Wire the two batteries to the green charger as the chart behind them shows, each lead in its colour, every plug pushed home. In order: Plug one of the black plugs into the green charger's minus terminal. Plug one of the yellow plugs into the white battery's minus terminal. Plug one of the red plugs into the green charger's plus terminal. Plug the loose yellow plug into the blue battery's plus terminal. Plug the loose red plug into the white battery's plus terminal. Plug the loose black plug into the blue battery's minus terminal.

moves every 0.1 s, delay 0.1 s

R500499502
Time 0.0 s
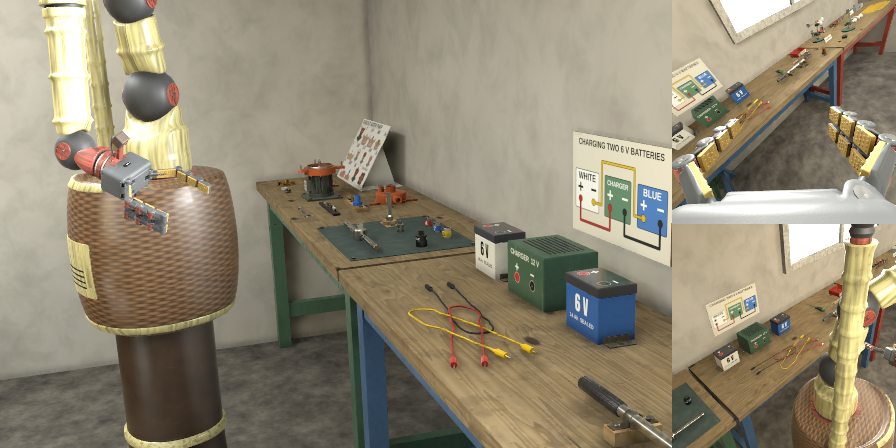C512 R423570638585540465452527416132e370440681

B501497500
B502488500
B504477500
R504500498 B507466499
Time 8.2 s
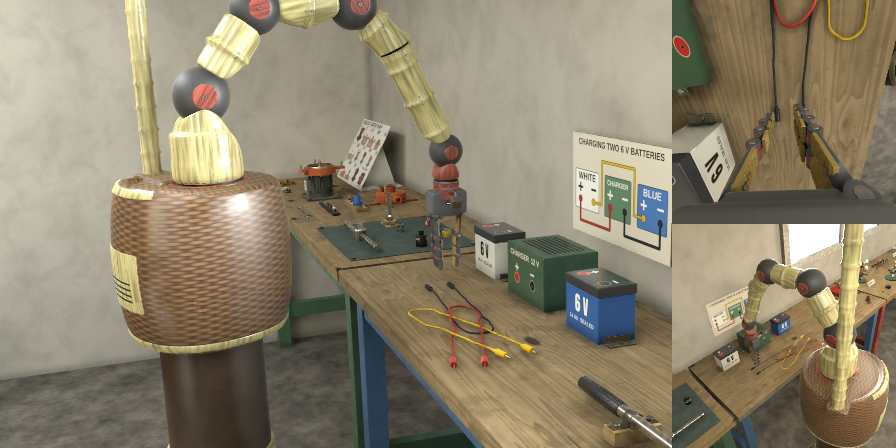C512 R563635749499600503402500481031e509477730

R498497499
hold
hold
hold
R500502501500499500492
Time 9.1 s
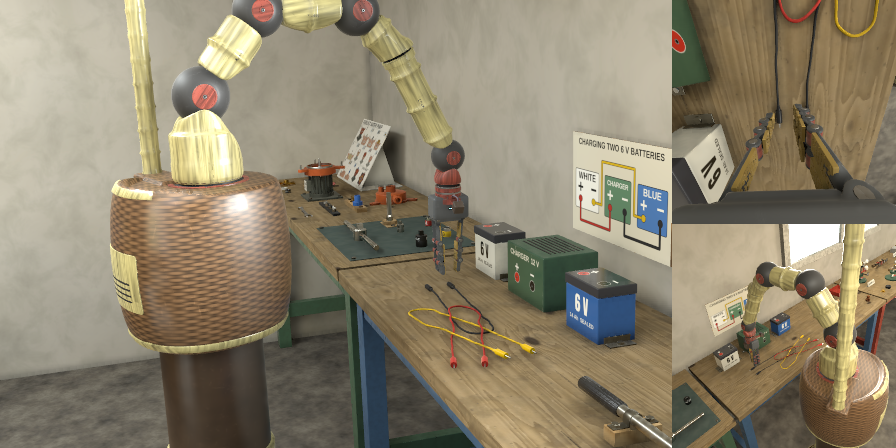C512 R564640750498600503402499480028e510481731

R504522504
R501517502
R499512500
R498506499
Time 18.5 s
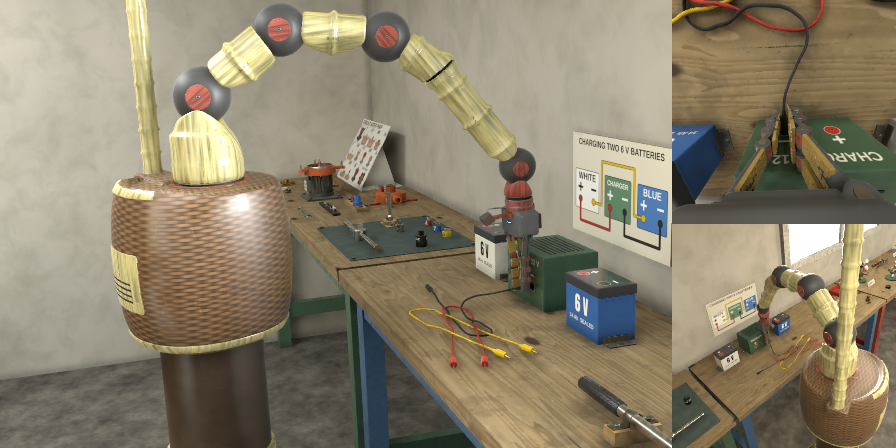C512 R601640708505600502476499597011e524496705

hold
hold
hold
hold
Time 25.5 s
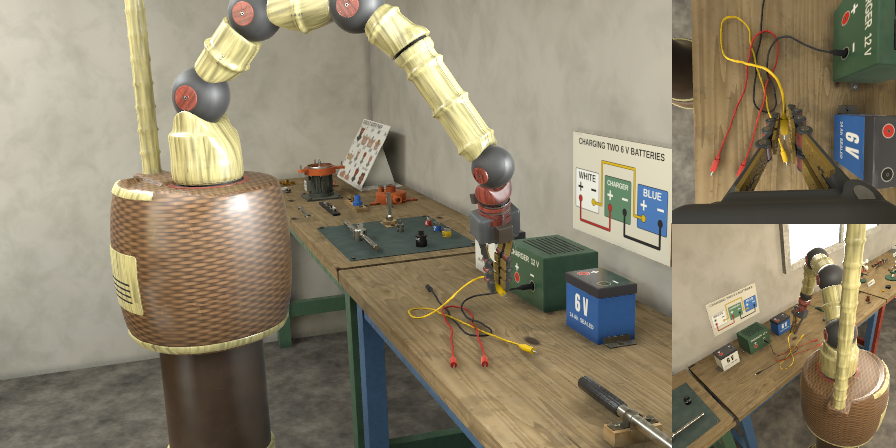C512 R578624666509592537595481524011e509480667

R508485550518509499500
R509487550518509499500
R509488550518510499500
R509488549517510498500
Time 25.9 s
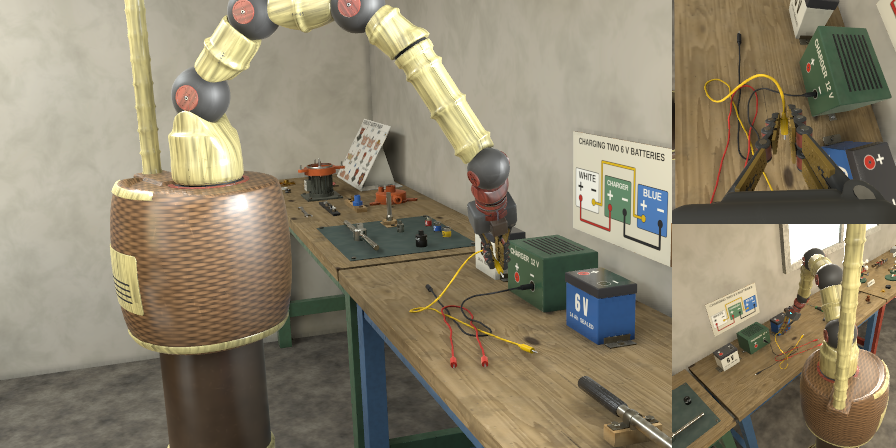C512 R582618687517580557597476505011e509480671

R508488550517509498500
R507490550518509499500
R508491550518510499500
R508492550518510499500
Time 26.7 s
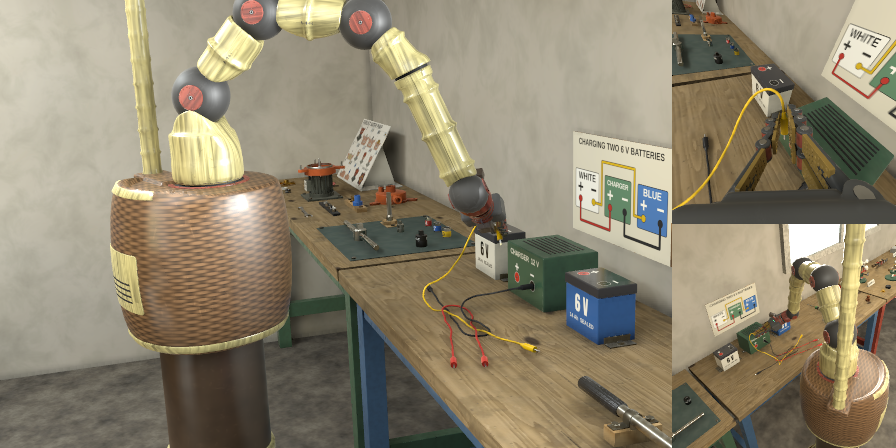C512 R591610730539544581592480467011e513489685

R509495550518510499500
R509496550517510498500
R508498548516510498500
R507500544516509499500
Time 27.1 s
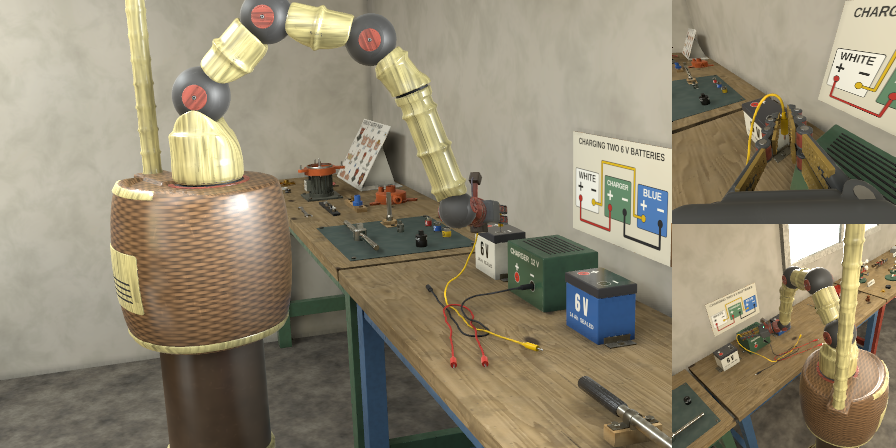C512 R596608752551522583586489451011e516498697

R506502537514508499500
R504502526510506499500
R501502516506503500500
R499500507503501500500
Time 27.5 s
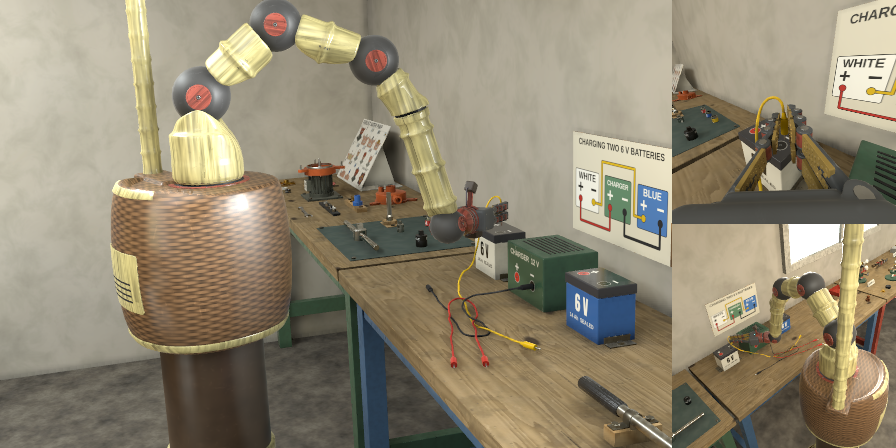C512 R600609767560505580580498440011e518509709

hold
hold
hold
R499499501
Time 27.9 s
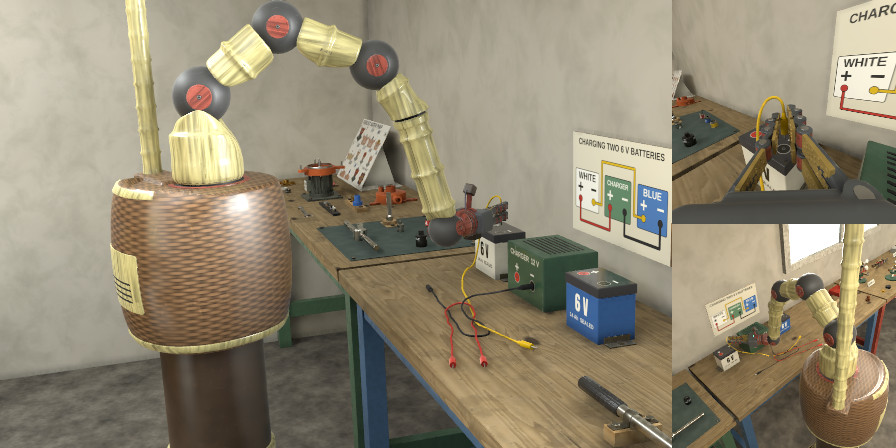C512 R600610769561503579579500439011e518511711

hold
hold
hold
hold
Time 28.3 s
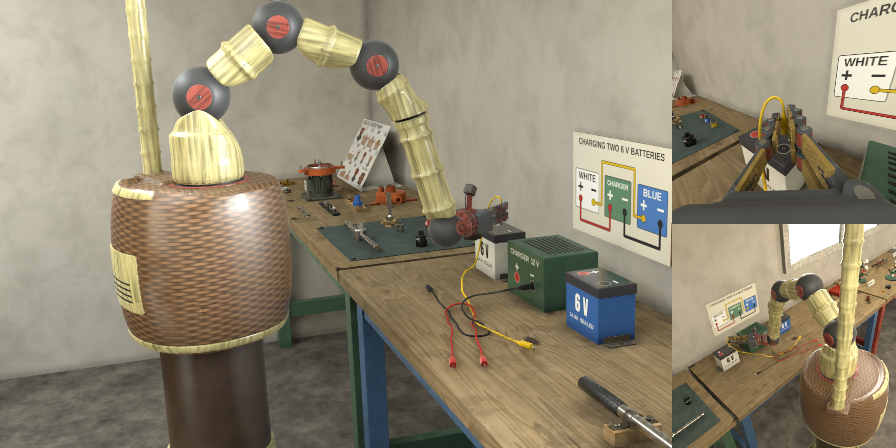C512 R600610769561503579579500439011e518511711

hold
hold
hold
hold
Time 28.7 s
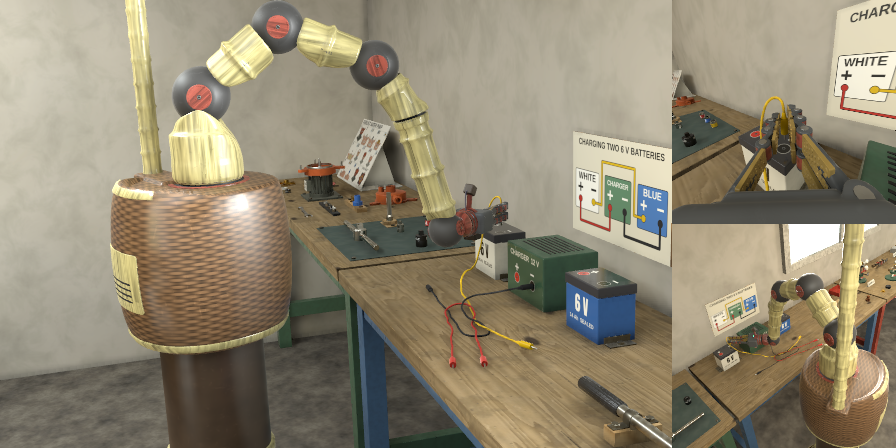C512 R600610769561503579579500439011e518511711

hold
hold
hold
hold
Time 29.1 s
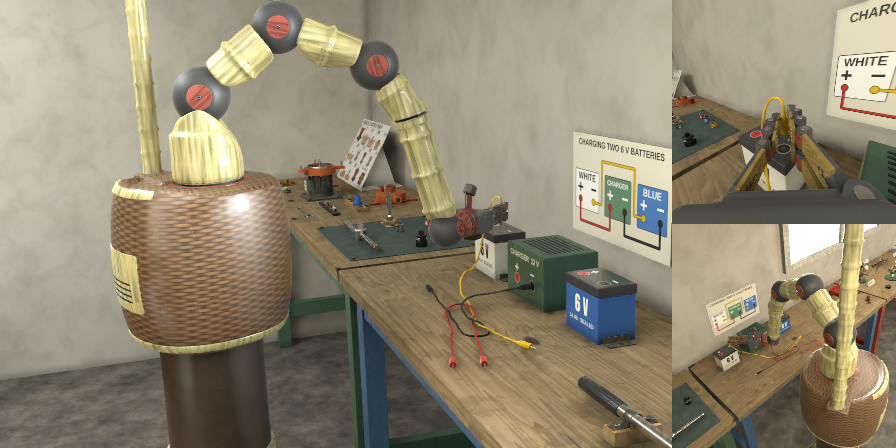C512 R600610769561503579579500439011e518511711

hold
R498500501
R497502501499500499500
R496503501
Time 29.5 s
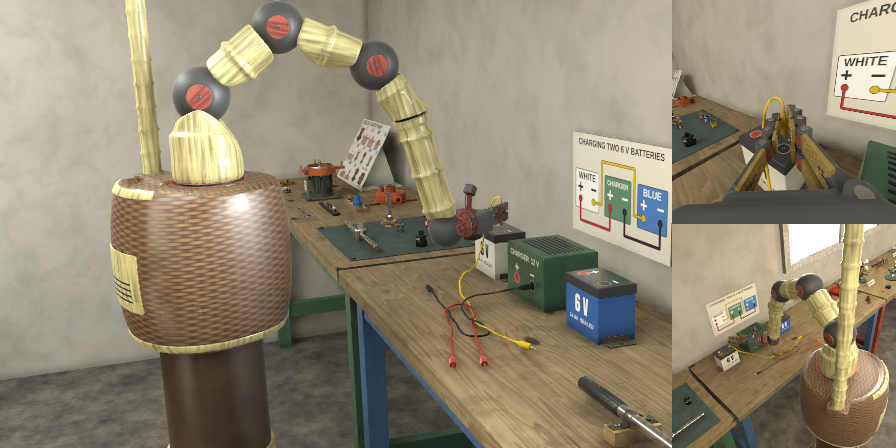C512 R600610769561503579579500439011e518511711

R497502501
R497502501
R498503500
R498504500
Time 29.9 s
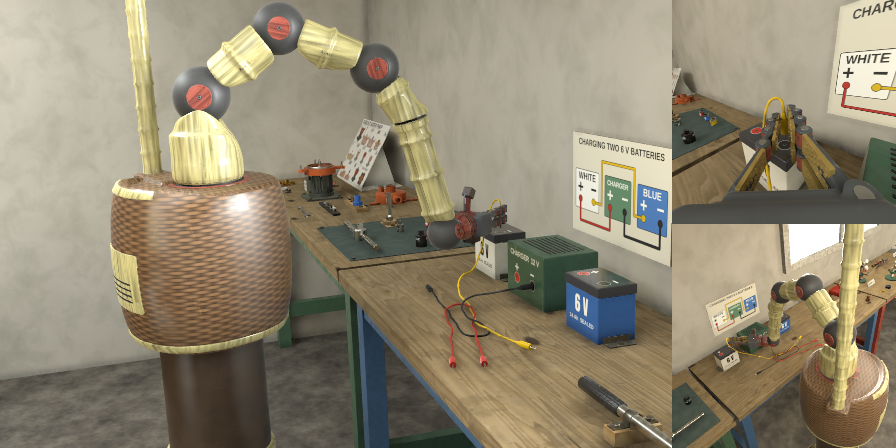C512 R599612770561504579579499439011e518512711

R499503500
R499503500
R498503500
R498504501
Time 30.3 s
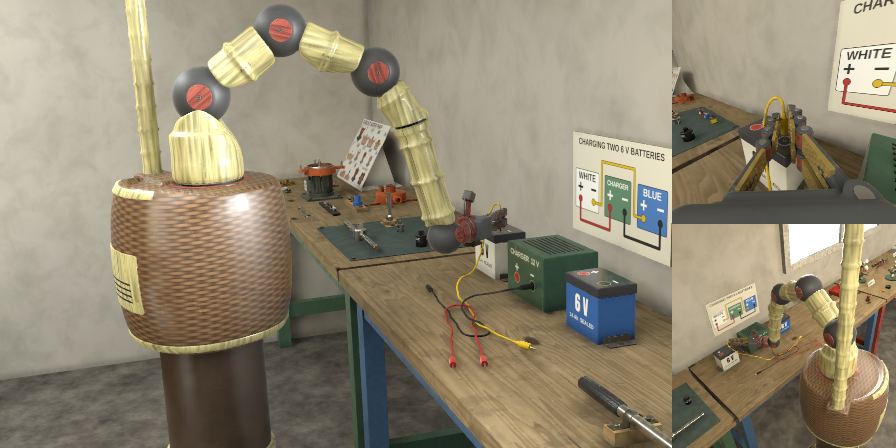C512 R600614770561504579579499439011e519515711

R498505501
R498505501
R498505500499500501500
R498505500498500501500
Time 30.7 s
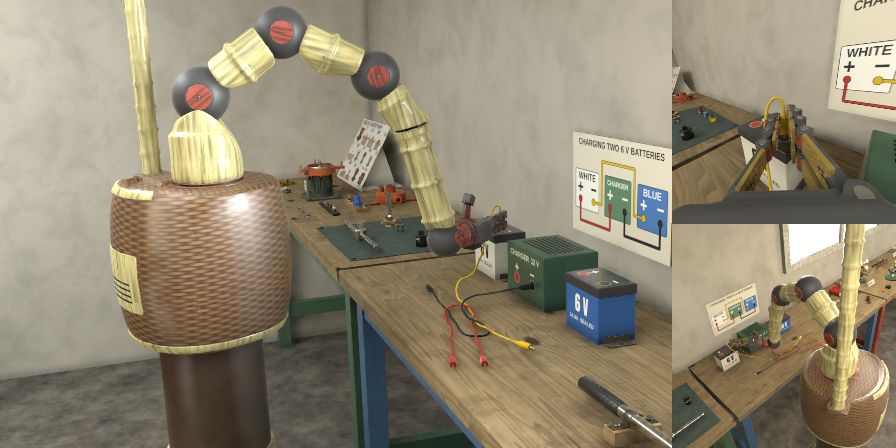C512 R599616769561503579579498439011e519517711

R497506500
R497507500498501501500
R497508500498501502500
R497510499
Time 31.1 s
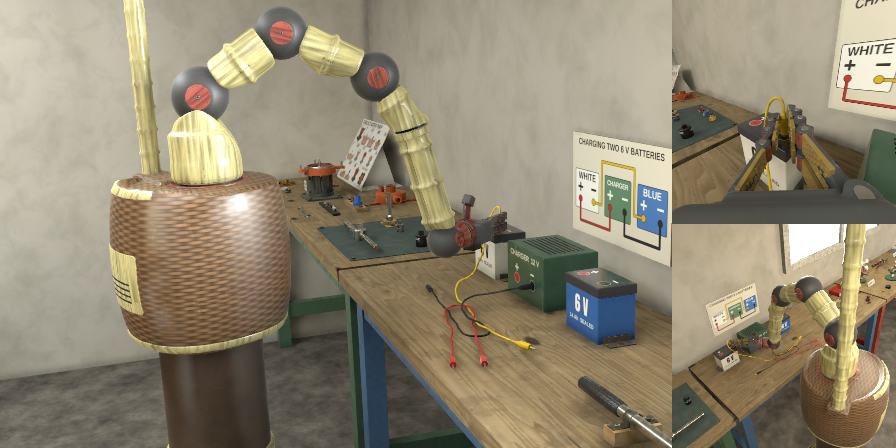C512 R599617770561504579579498439011e519517712

R497511499498500503500
R496512499497500503500
R496510499
R496511499497501503500
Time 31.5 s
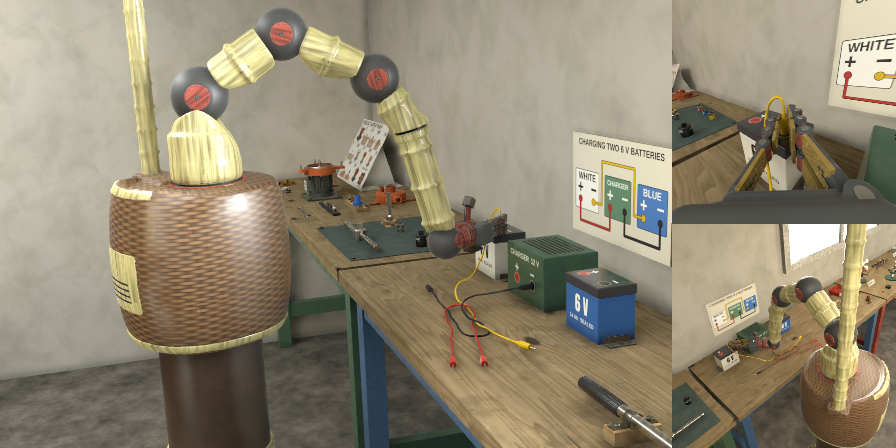C512 R600618769561505579579498439011e519518711

R496513499
R496513498497500503500
R495514498
R500499500500501500500
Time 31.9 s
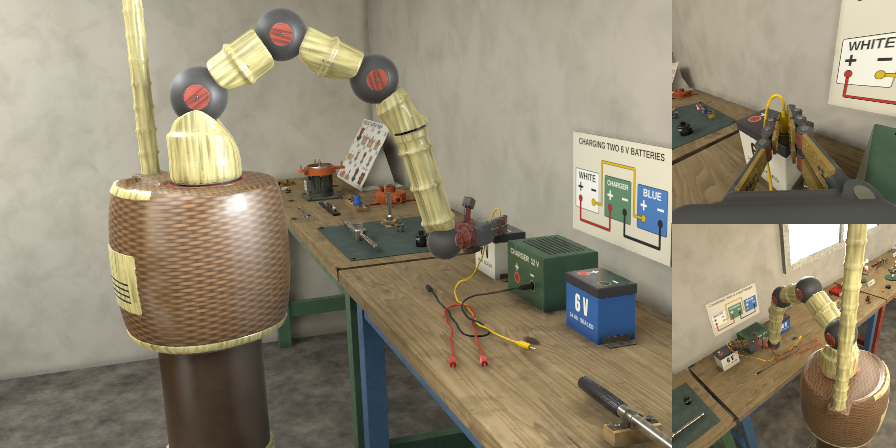C512 R600619770561505579579498439011e519519712

hold
hold
hold
hold
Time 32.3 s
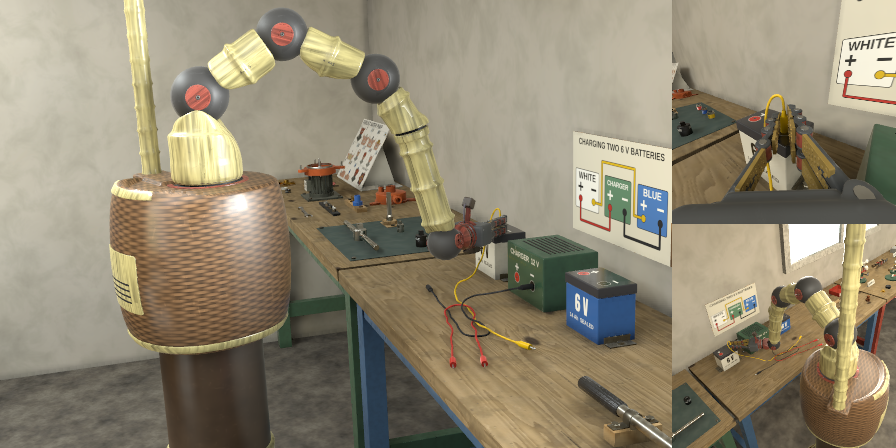C512 R600619770561505579579498439011e519518712

hold
R500497500
R500496500
R500496500500500500500
hold
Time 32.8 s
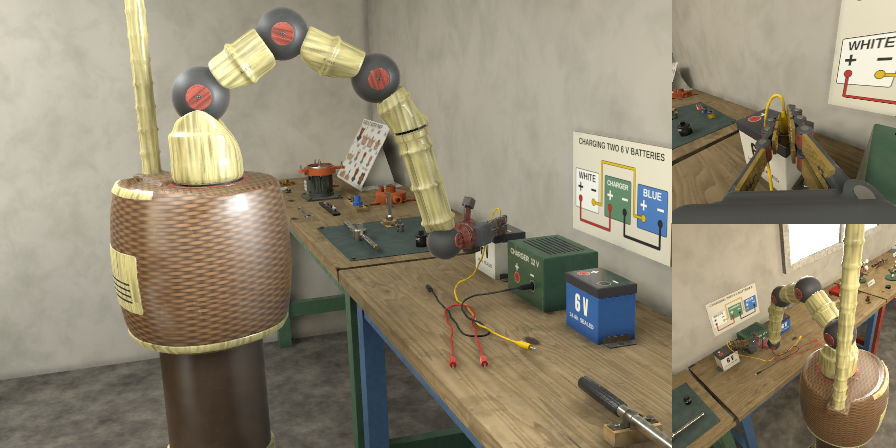C512 R600619770561505579579498439011e519518712

hold
R498498500
hold
hold
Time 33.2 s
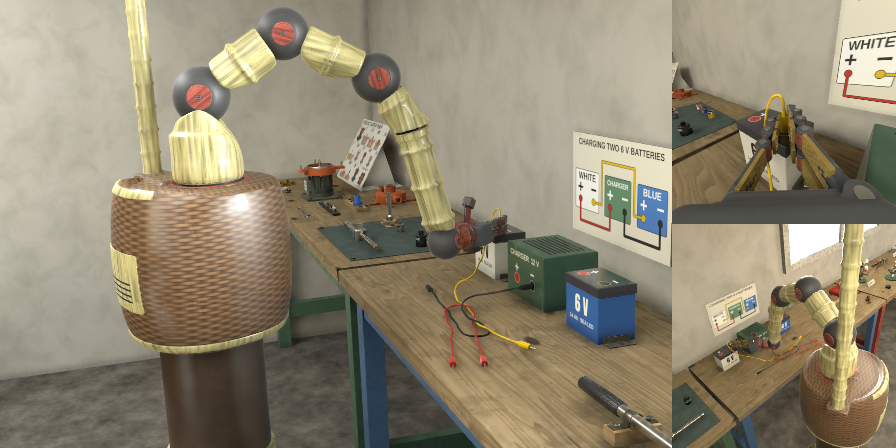C512 R600619770561505579579498439011e519518712

hold
R498497500500500500520
hold
hold
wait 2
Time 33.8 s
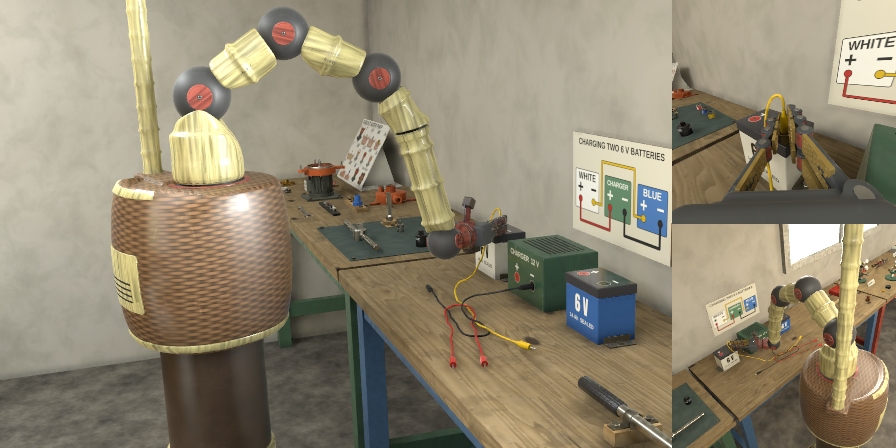C512 R600619770561505579579498439011e519518712

hold
hold
hold
R498499499
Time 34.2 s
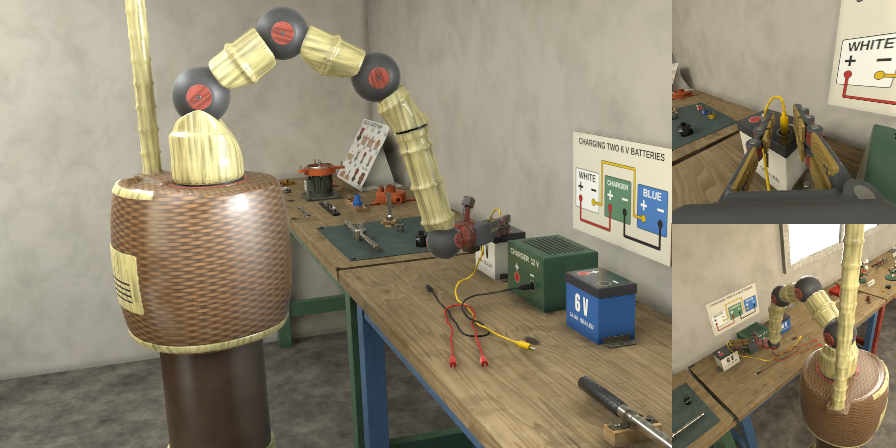C512 R599618769561505579579498439031e519517712

R497497497
R493495492
R487493485499499500500
R482492477498498501500
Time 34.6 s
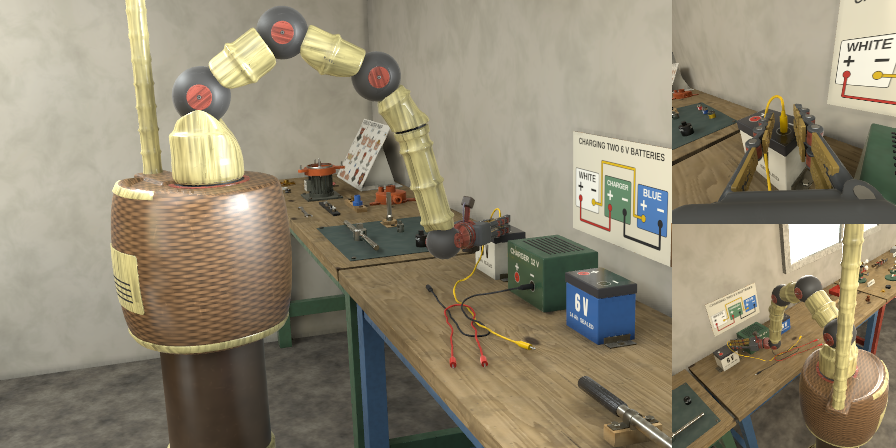C512 R598618768561505579579498439031e519517710

R479490470496497503500
R477490465494495505500
R477490460492492506500
R479492456489491508500
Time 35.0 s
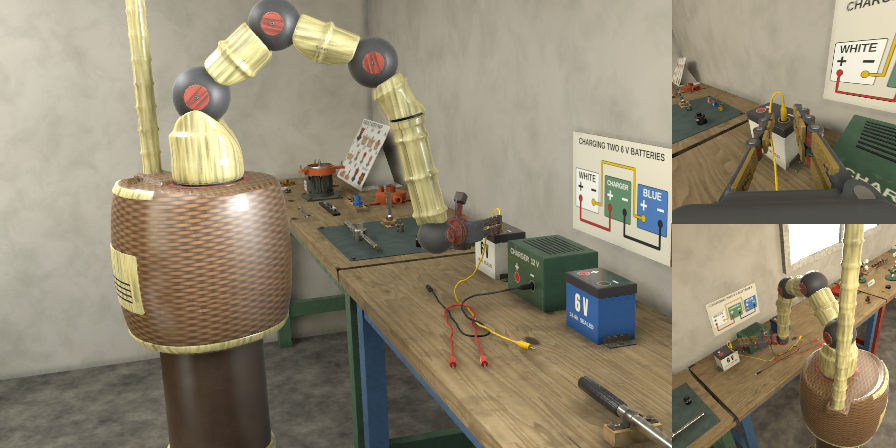C512 R590615755557513581582499442031e517507700

R481494454488491509500
R481497453487491509500
R482499452486491508500
R483499452485491508500
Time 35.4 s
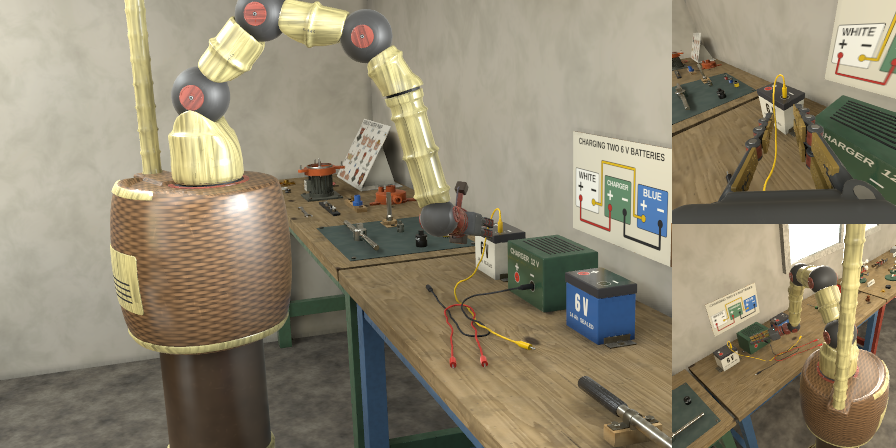C512 R581613735544533583588500453031e513493685

R483501451485492508500
R483502451484493508500
R484502451484493508500
R484502450483493507500
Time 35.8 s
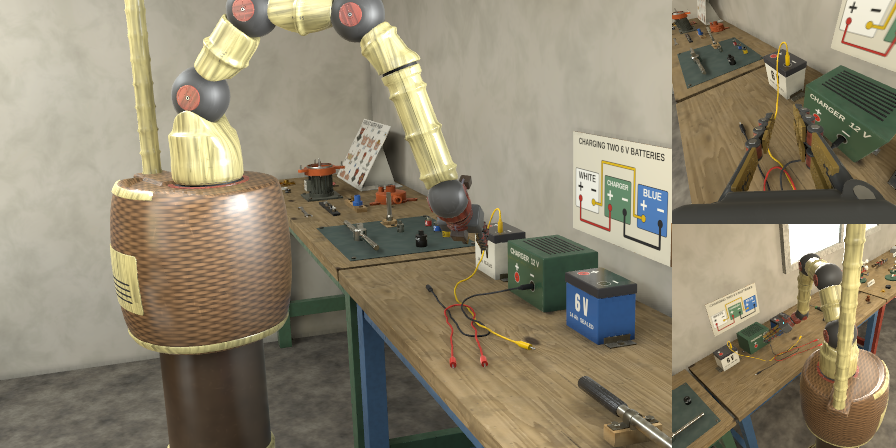C512 R574614714530555578593502463031e509483675

R484503450483494507500
R484503450483494506500
R484504450482494506500
R484505450482495505500
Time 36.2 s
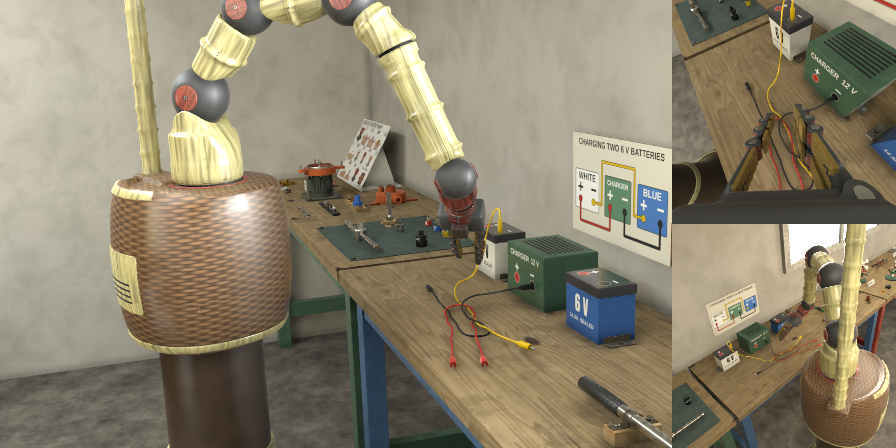C512 R567616693518574565595503470031e505475669

R485506451482495504500
R485507450482495504500
R485507450482495504500
R484509451482495503500
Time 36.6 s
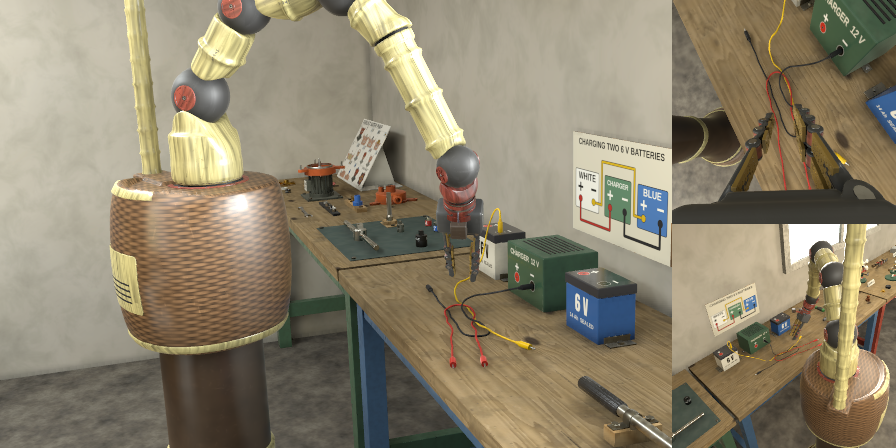C512 R560620671508589545597503476031e502471665

R485510451482495502500
R485512452482496502500
R486516453482496502500
R487519458483496501500
